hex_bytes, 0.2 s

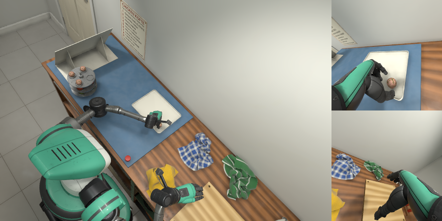R 237 1050 202, 23 97 6, 93 -24 28, 96, tips 15 -12 123, 21 106 124, 4 106 125, -13 107 122, -28 104 102. L 130 1274 671, 21 98 -3, -15 0 -99, 33, tips 14 -14 124, 15 -80 126, 7 -44 74, -10 -40 66, -21 -39 60. Base. Camera 1354, 11 85 51, 99 -13 0

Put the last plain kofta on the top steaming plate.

8008008008008008000008008008008008008008008008008008008008008008007EC7AE879800800800A6D800800800800800800800800800800800800800800800800800800
